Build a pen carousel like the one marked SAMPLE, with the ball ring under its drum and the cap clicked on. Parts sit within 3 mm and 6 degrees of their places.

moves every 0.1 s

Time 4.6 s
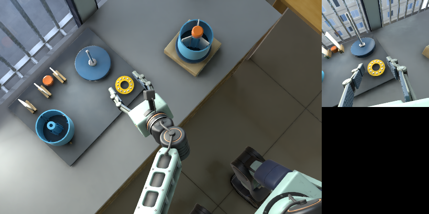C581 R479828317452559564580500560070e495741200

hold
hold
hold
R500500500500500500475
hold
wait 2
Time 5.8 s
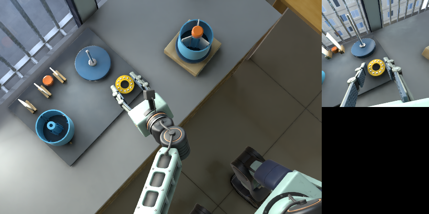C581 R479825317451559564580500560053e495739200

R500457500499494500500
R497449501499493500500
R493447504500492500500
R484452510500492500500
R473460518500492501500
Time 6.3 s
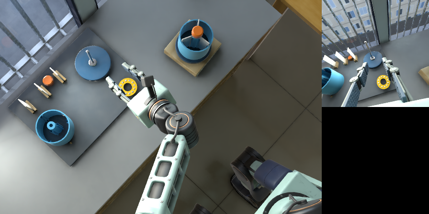C581 R476800319444560557571500570045e499715205

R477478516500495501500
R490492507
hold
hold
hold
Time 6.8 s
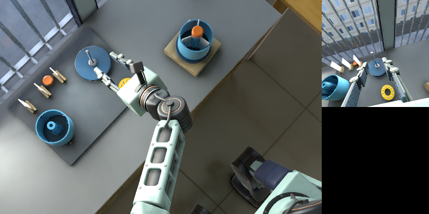C581 R470794323441560555568500573045e500711209

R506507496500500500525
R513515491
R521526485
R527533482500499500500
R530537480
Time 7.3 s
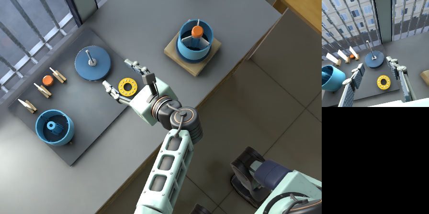C581 R478804317441560554568500573070e497719207

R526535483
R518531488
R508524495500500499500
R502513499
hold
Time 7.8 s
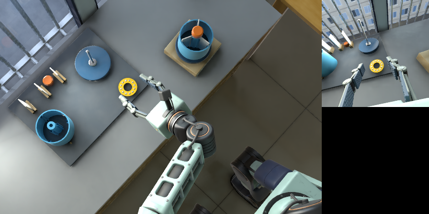C581 R486818312441560554568500574070e494733206

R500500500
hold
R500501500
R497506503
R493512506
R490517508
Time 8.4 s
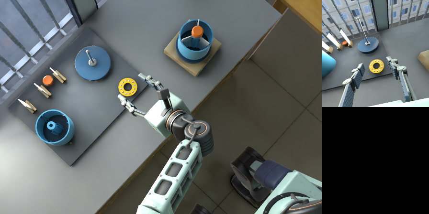C581 R485821314441560554568500574070e494735208

R490518507500499500500
R493517506
R496513504
R499508501
hold
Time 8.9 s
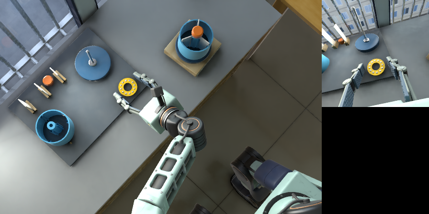C581 R481829316440560554567500574070e493741210

hold
R500500500499500500475
hold
R500500500500500500500
R499501499
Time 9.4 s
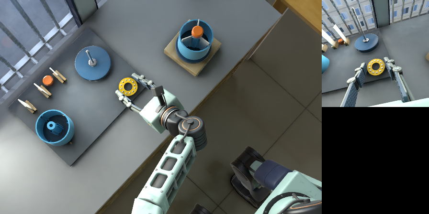C581 R482828316440560554567500574054e493741211

hold
hold
R499496500
R499486500
R499470500500499500500
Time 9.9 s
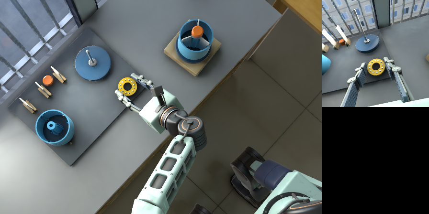C581 R481826316440560554567500574053e493739210

R499457500500498500500
R493452504500498500500
R485451510500497500500
R475455516500497500500
R469463521500498500500
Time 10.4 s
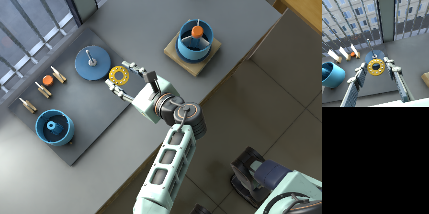C581 R475802320438560551564500577053e497718211

R463470525501498501500e504484511
R462479527501498501500e500494516
R466489524501498501500e498501518
R474498519e497505516
R484502511500499500500e497507510
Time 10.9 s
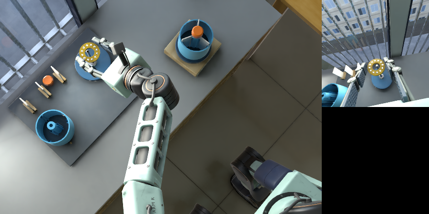C581 R457792332436560549561500579053e497713219

R494502504e498505503
Re499503500
hold
hold
R501508500
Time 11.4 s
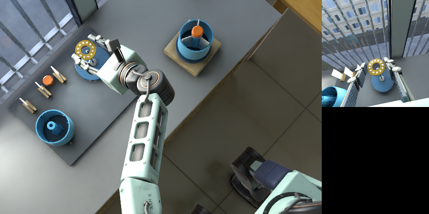C581 R456792333436560548561500580053e497715220

R502518501
R502530501
R501539501
R501546500
R500547500
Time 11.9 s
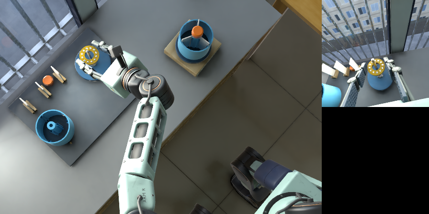C581 R456809334436560548560500580053e493727223

R501539500
R501530500
R500520499
R500513500
R501505500
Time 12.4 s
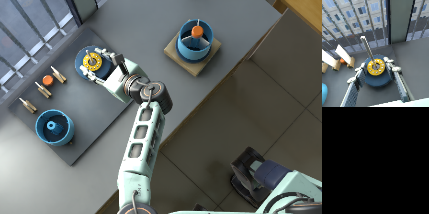C581 R456824334436560548560500580053e492739225

R501502500
hold
hold
R500500500500500500515
hold
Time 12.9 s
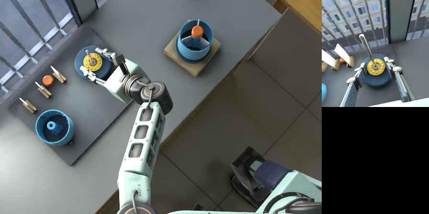C581 R456825334436560548560500580060e492739225

hold
hold
R501496498500500500540
R505488495500500500540
R507477489500500500540
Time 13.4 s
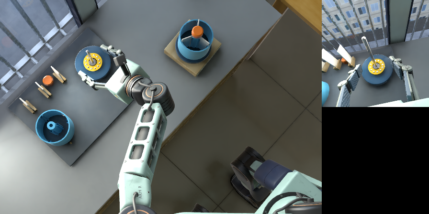C581 R458821332436560549561500580092e492737224

R508468481
R504466472
R497469463501500501500
R489477457
R483486455e514485453
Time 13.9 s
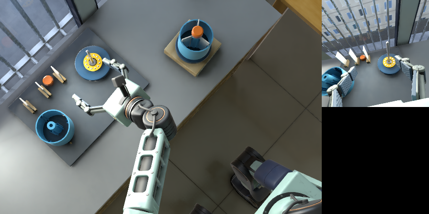C581 R457806314436559549561500580114e496722206

R479492455
R477495454501499501500
R477496454
R476496454
R478497458
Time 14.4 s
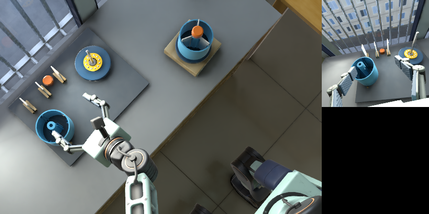C581 R445803289435558549560500580114e506717184

R482500466501500501500
R487505476
R493512486
R497512495
R499507499
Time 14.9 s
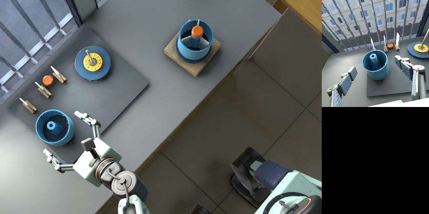C581 R440807279434557550560500580114e510721175

hold
hold
R495506504
R488514508
R483520511
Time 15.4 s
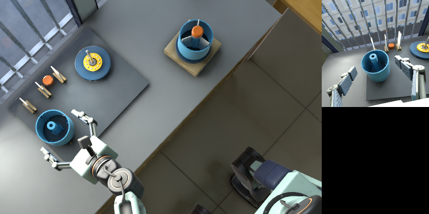C581 R437811282434557549560500580114e508724177

R482522512499500500500
R484520511
R489514508
R495506503
hold
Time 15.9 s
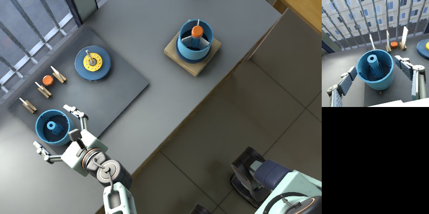C581 R431818286434557549560501580114e503732183

hold
R500500500500500500471
hold
hold
hold
hold
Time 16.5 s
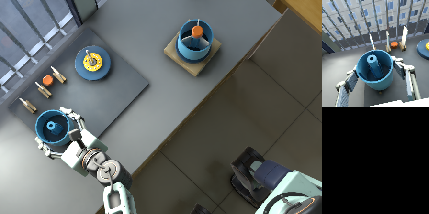C581 R430818286434557549560500580091e503732183

hold
R500498500
R500491500
R501482501
R504476506
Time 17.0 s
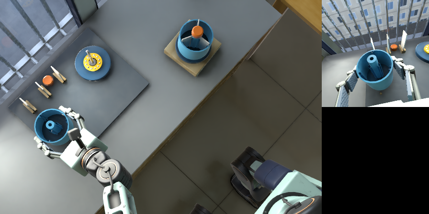C581 R431813286434557549560501580091e504728183

R508473513
R514472523
R519473529
R522473534
R522473534
